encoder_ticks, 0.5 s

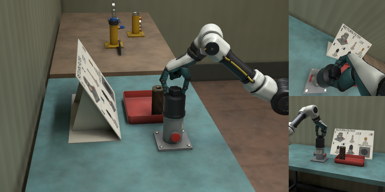R joints 38 10 92 3 -93 9, 592 -310 211, 0 1 -100, 98 -20 0, 37, tips 14 20 124, 24 73 125, 6 73 125, -10 42 56, -22 42 51. Torso joints 382. Base. Camera 665 948 783, 2 -90 -43, -100 -4 2
2485,2160,3097,2085,989,2156,37,14,20,124,24,73,125,6,73,125,-10,42,56,-22,42,51,382,0,0,2048

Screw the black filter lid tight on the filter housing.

2609,2017,2802,1599,871,2813,22,19,49,116,22,57,121,5,59,121,-11,42,57,-21,42,51,382,0,0,2048
